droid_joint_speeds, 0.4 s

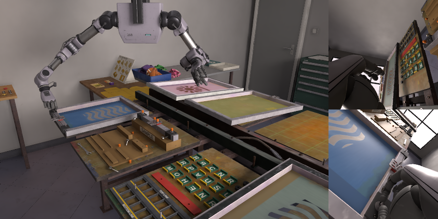R joints -17 57 76 101 -52 -79, 309 -559 39, -1 -1 -100, 71 71 -1, 0, tips 16 36 108, 22 56 110, 5 44 70, -11 40 62, -27 38 57. L joints -24 35 132 -10 -51 4, 427 413 282, 42 53 -74, -90 36 -26, 96, tips 15 12 123, 26 -105 124, 5 -106 125, -16 -106 122, -40 -102 103. Torso joints 707. Base. Camera 1821 337 668, -93 -9 -36, -10 100 0

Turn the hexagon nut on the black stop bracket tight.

[-0.51, -0.01, 0.50, -1.07, 0.99, 1.98, 1.00, 0.000, 0.007, -0.005, -0.003, -0.008, -0.005, 0.000, 0.000, -0.007, 0.000, 0.003, -0.006, 0.000, 0.003, -0.006, 0.00, 0.00, 0.00, 0.00, 0.00, 0.00, 0.00, 0.000, 0.000, 0.000, 0.000, 0.000, 0.000, 0.000, 0.000, 0.000, 0.000, 0.000, 0.000, 0.000, 0.000, 0.000, 0.000, 0.000, 0.000, 0.000]
